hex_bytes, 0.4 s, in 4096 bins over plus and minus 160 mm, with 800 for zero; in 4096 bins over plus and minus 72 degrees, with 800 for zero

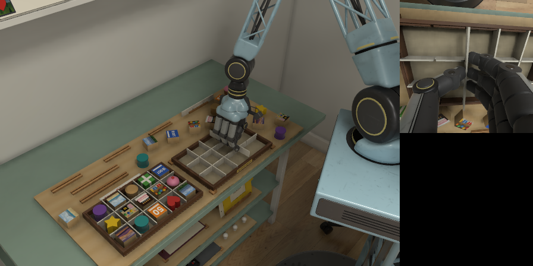R 127 924 1099, -3 99 -12, -69 -11 -71, 0, tips 0 -11 175, 30 9 178, 0 9 177, -30 9 178. Base. Camera 987, 1 63 78, 100 -2 0

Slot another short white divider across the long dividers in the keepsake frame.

8017F285C7FA7D77FDFFF800800800800800800800800800800800800800800800
